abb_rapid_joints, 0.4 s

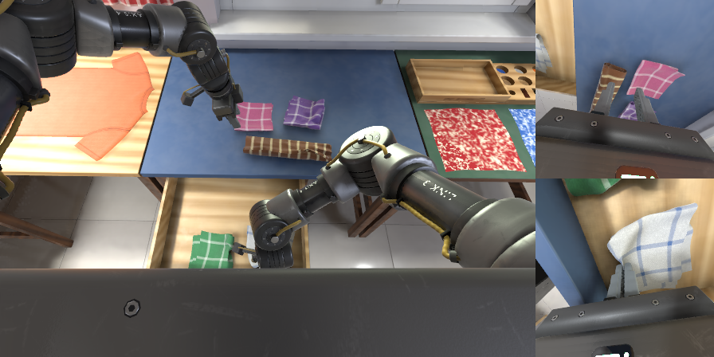R joints 56 -6 -125 96 -62 -42 104, 259 -6 699, 9 4 -100, 100 -1 9, 3. L joints 90 11 -119 73 -49 7 -111, 621 90 904, 11 -20 -97, 99 7 10, 35. Torso joints 810. Base. Head 0 62. Camera 115 0 1486, 47 0 -88, 0 -100 0
T_ROB_R: MoveAbsJ [56.2,-6.0,-124.9,96.0,-61.7,-42.1,103.7], vmax, fine, tool0;
T_ROB_R: g_MoveTo 2.6;
T_ROB_L: MoveAbsJ [90.4,11.1,-118.6,72.9,-49.5,7.5,-110.9], vmax, fine, tool0;
T_ROB_L: g_MoveTo 35.4;
Set_torso [809.7];
Set_base [0.0,0.0,0.0];
Set_head [-0.1,61.9];

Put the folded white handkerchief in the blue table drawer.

T_ROB_R: MoveAbsJ [56.4,-5.4,-124.3,95.5,-60.9,-39.7,102.0], vmax, fine, tool0;
T_ROB_R: g_MoveTo 20.0;
Set_head [-0.2,62.0];
